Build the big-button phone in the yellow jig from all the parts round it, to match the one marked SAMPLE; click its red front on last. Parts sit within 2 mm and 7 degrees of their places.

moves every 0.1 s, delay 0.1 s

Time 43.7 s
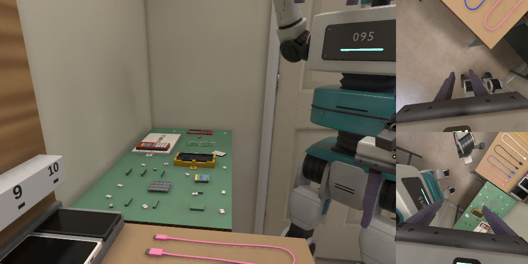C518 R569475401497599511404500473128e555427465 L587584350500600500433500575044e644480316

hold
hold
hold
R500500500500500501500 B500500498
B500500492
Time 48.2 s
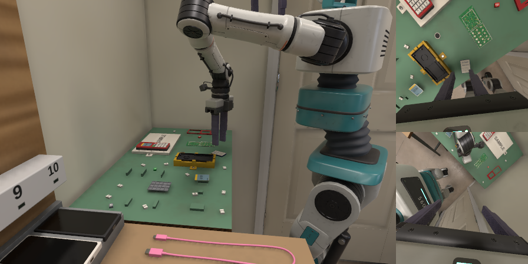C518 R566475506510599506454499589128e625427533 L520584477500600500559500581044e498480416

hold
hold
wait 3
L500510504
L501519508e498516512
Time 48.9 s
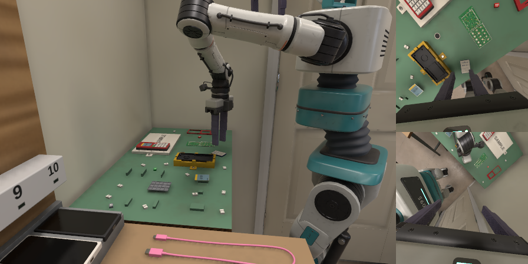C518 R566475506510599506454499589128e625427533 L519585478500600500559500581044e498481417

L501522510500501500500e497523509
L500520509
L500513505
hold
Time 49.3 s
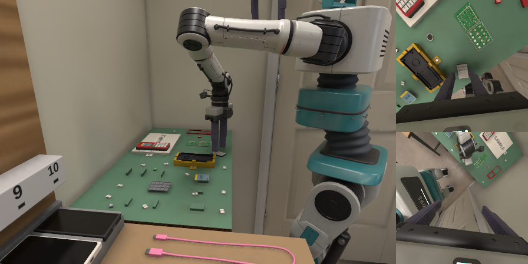C518 R566475506510599506454499589128e625427533 L520594481500600499560500580044e497488421

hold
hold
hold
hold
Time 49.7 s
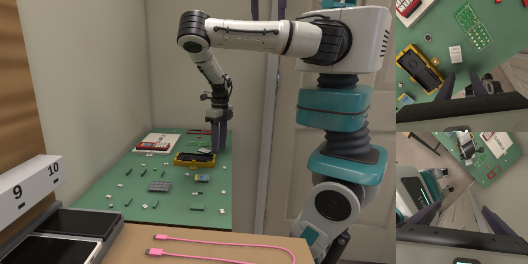C518 R566475506510599506454499589128e625427533 L520594482500600500560500580044e497488421

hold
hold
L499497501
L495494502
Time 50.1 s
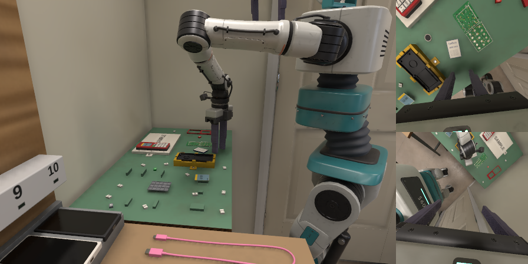C518 R566475506510599506454499589128e625427533 L520594482500600500560500580044e497488421

L485495507
L475498512
L472501515
L473503514
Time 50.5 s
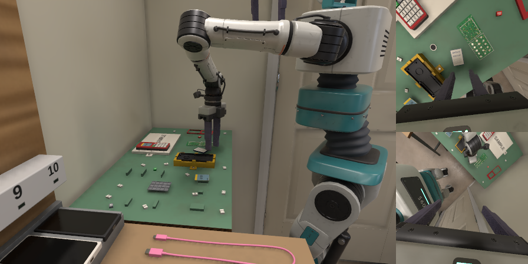C518 R566475506510599506454499589128e625427533 L509593487500600500560500580044e497489422

L482505509
L492504504
L497502501
hold
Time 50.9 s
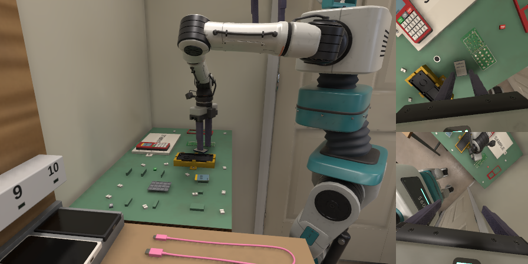C518 R566475506510599506454499589128e625427533 L505594489500600500560500580044e497491424

L500500500500499500500
hold
hold
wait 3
L495501502500499500500
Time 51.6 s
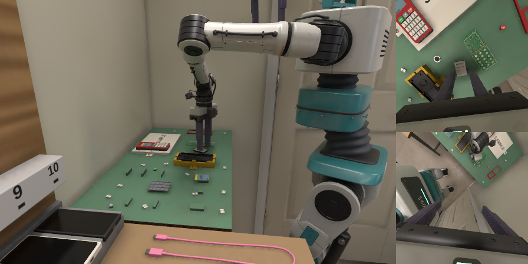C518 R566475506510599506454499589128e625427533 L505594489500600500559500581044e497491424

L491502504500497500500
L492506504500498500500
L495509503
L498507501
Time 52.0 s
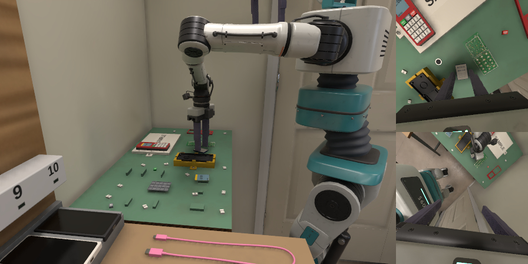C518 R566475506510599506454499589128e625427533 L502596490501600500557500582044e497493425

L500504500500500501489
L500502500
L500501500500499500500
L500500500
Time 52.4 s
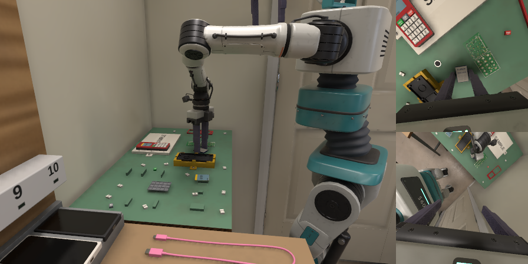C518 R566475506510599506454499589128e625427533 L502598491500600500557500582036e497493426

hold
hold
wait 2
L500492499
L500484497500498500500
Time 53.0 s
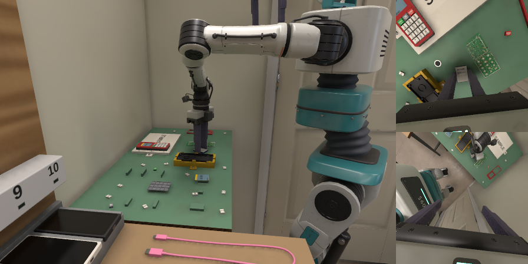C518 R566475506510599506454499589128e625427533 L502595490500600500556500583035e497492425

L501479485500493500500e499483483
L501479471500488500500
L501485460500483500500
L502492454500480499500
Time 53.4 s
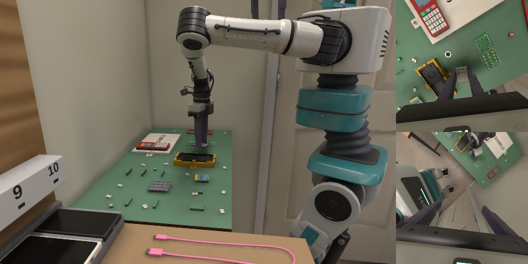C518 R566475506510599506454499589128e625427533 L502588476500600500537500593035e497486412

L502499454500479499500e504506450
L501504458499481500500e505512456
Re500498500 L501506471499488500500
L501505486500494500500
